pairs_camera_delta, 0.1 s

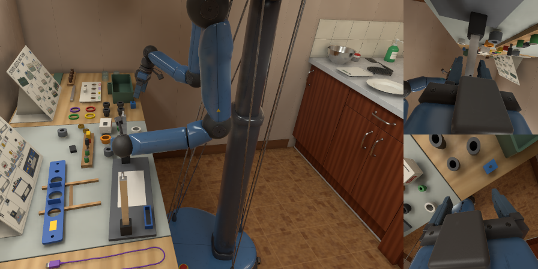R -331 -225 1639, -34 82 46, 14 -44 89, 94. L -310 31 1238, -22 -3 98, -98 4 -22, 37. Base. Camera 813, 8 -85 -52

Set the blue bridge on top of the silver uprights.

R: position x=+0 y=+0 z=+0 | L: position x=-4 y=+1 z=-33 rotation rx=-2.6 ry=+0.2 rz=-0.7 | base forward=+0 left=+0 turn_left=+0.0
